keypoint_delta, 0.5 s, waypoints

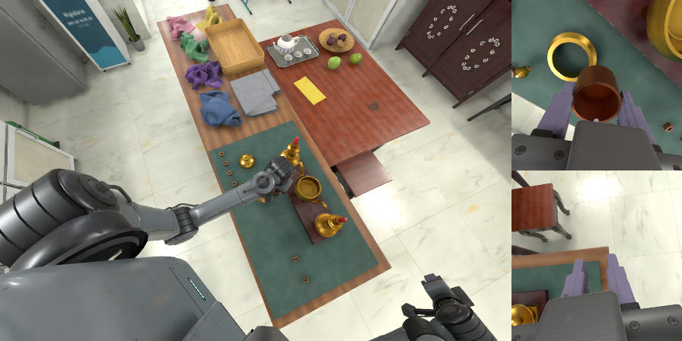R 531 661 -102, 50 82 26, 46 0 -89, 26. L 85 798 235, 0 100 0, 79 0 -62, 54. Base. Camera 978, 0 93 37, 100 0 0

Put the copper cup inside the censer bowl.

R500500500 L653491516482500497518500505 B500500500
